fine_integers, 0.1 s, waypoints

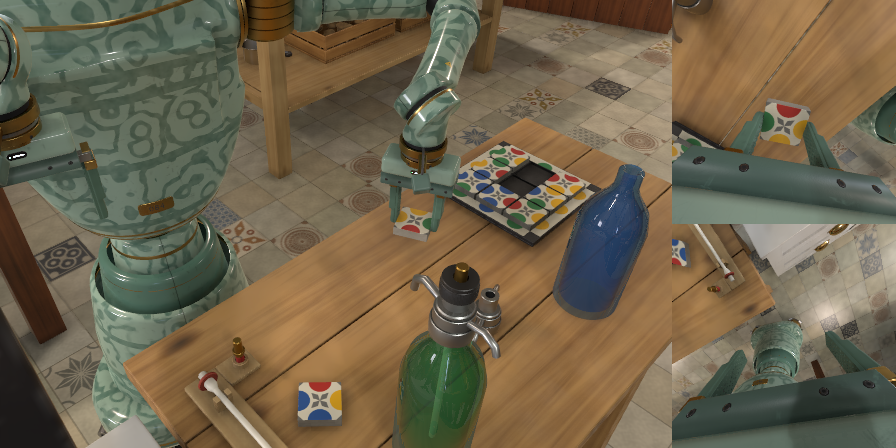R 386 -145 1006, 0 0 -100, 0 -100 0, 110. L 397 364 825, -1 0 -100, -73 -68 0, 55. Base. Camera 1016 -83 1465, -68 33 -65, 45 89 -1
38570,-14519,100634,-31412,0,33,11000,39684,36447,82493,28782,-12532,-86,5530,0,0,0

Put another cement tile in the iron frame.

38534,-14498,100671,-31418,-1,14,11000,37602,47306,83185,30573,-6769,-194,4533,-9,-35,4
